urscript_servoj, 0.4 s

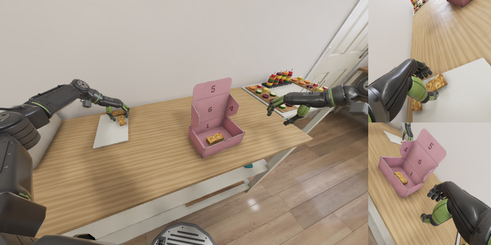R joints 80 66 -64 85 115 -68 -41, 528 -313 174, 11 17 -98, 55 81 21, 51, tips 15 14 124, 21 80 125, 4 80 125, -13 80 122, -28 83 109. L joints 89 55 -98 46 130 -67 -70, 578 442 43, -1 0 -100, -62 78 0, 50, tips 15 -14 125, 21 -79 126, 4 -79 125, -12 -80 122, -27 -82 109. Torso joints 382. Base. Head 8 43. Camera 105 12 496, 72 10 -68, 14 -99 0
servoj([1.4002, 1.1577, -1.1218, 1.4821, 2.0149, -1.1828, -0.7130]) # right
rq_move(119) # right
set_thumb([0.015, 0.014, 0.124]) # right
set_index([0.021, 0.080, 0.125]) # right
set_middle([0.004, 0.080, 0.125]) # right
set_ring([-0.013, 0.080, 0.122]) # right
set_little([-0.028, 0.083, 0.109]) # right
servoj([1.5473, 0.9551, -1.7042, 0.7998, 2.2723, -1.1770, -1.2172]) # left
rq_move(122) # left
set_thumb([0.015, -0.014, 0.125]) # left
set_index([0.021, -0.079, 0.126]) # left
set_middle([0.004, -0.079, 0.125]) # left
set_ring([-0.012, -0.080, 0.122]) # left
set_little([-0.027, -0.082, 0.109]) # left
set_torso([0.382])
set_base([0.000, 0.000, 0.0000])
set_head([0.1382, 0.7505])

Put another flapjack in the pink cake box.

rq_move(117) # right
set_index([0.021, 0.081, 0.125]) # right
set_ring([-0.013, 0.081, 0.122]) # right
servoj([1.4922, 0.9358, -1.6832, 0.7620, 2.2844, -1.1632, -1.2648]) # left
rq_move(123) # left
set_base([0.000, 0.000, 0.0001])
set_head([0.1367, 0.7503])
